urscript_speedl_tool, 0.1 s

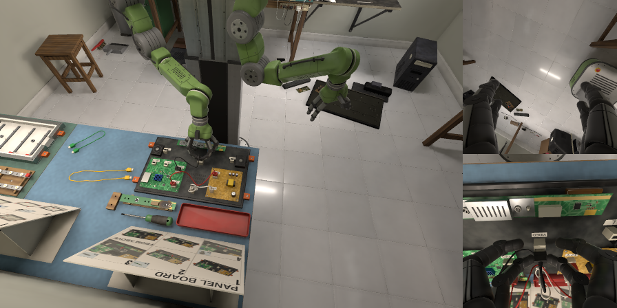R -120 771 507, -4 93 -37, 99 -1 -15, 44, tips 18 -30 130, 18 30 131, -18 17 145, -18 -16 145. L 408 649 652, 23 96 14, -95 25 -20, 126, tips 18 74 147, 18 -74 147, -18 -74 147, -18 74 147. Base. Camera 825, 1 83 55, 100 -1 0

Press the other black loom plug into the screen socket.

speedl(in_tool([0.003, 0.000, 0.004, 0.00, 0.00, 0.00]), a=5) # right
rq_move(166) # right
set_thumb([0.000, 0.000, 0.000]) # right
set_index([0.000, 0.000, 0.000]) # right
set_middle([0.000, 0.000, 0.000]) # right
set_ring([0.000, 0.000, 0.000]) # right
speedl(in_tool([0.000, 0.000, 0.000, 0.00, 0.00, 0.00]), a=5) # left
rq_move(0) # left
set_thumb([0.000, 0.000, 0.000]) # left
set_index([0.000, 0.000, 0.000]) # left
set_middle([0.000, 0.000, 0.000]) # left
set_ring([0.000, 0.000, 0.000]) # left
set_base([0.000, 0.000, 0.00])
